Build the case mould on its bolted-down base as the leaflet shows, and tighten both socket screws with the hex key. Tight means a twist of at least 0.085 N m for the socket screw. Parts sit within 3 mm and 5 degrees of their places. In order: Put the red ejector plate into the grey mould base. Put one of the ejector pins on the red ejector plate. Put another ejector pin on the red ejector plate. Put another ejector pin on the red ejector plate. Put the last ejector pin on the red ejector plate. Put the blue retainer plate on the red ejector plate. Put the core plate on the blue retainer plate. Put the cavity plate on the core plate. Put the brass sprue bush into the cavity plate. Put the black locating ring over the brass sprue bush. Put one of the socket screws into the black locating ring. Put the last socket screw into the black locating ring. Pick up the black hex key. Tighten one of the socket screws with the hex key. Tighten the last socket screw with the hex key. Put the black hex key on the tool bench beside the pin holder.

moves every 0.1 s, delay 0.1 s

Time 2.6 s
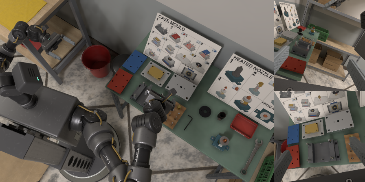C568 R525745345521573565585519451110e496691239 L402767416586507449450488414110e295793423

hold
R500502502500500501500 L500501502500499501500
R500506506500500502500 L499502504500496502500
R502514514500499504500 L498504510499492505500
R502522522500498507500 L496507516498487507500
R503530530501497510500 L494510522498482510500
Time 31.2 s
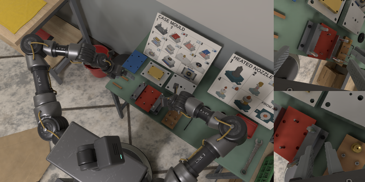C568 R538810357485590541598509515022e590720296 L479787387558581491575442468110e380721394

R513508468516477500500 L484476528488497491500
R511510471515477500500 L489484519492498494500
R507515480512482500500 L495492510495499497500
R503522491508488501500e510527477 L498497505
R499523499e503521495
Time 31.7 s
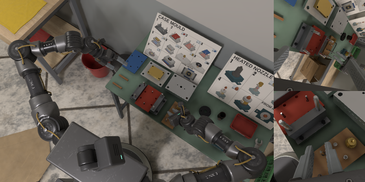C568 R543814343469579554587501549022e607735267 L473778398568571481568430481110e365725389

R497518503501498500500
R497510502
R499504501
hold
hold
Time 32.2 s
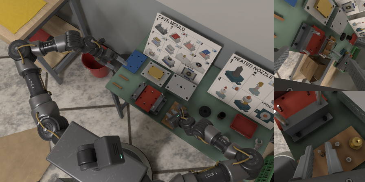C568 R542822344466577554584500554022e608742266 L472778398568571481568429481110e365725389

hold
hold
R500500500
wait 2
R500501500
hold
R500500500
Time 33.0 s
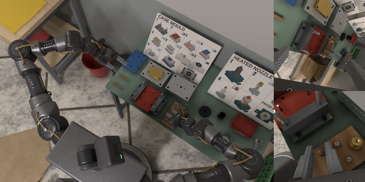C568 R543822344466577554584500554022e608742266 L472778398568571481568429481110e365725389

hold
hold
R500500500500500500478
hold
hold
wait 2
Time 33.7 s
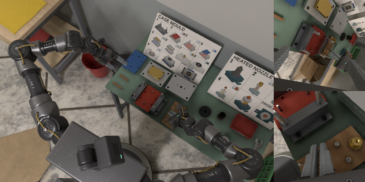C568 R543822344466577554584500554005e608742267 L472778398568571481568429481110e365725389

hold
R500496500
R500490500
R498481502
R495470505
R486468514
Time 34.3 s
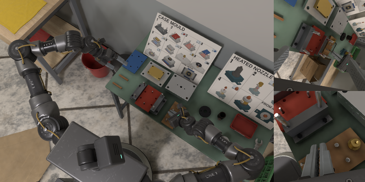C568 R543820344466577554584500554004e608740266 L473778398568571481568429481110e365725389

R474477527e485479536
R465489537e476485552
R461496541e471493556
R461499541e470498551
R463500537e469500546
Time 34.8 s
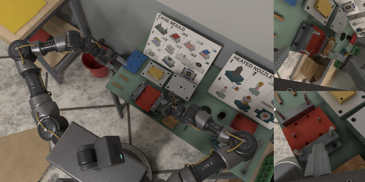C568 R529808358466577554584500554000e599731285 L472778398568571481568429481110e365725389

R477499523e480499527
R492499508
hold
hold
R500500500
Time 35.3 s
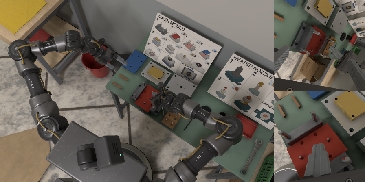C568 R519808369466577554584500554000e590731298 L472778398568571481568429481110e365726389

R499500500
R502501497
R508501492500500500522
R517503484
R525504475
